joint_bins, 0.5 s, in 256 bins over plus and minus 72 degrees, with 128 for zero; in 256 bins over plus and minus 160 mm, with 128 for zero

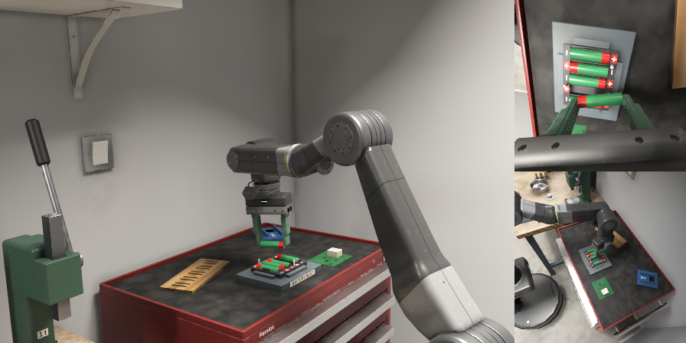R joints 12 41 53 -3 90 65, 620 -201 86, -7 -4 -100, 97 22 -8, 64. Torso joints 401. Base. Camera -187 872 492, 61 -77 -17, -79 -62 -3

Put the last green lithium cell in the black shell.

132 126 137 131 124 142 125 128 128 128 128
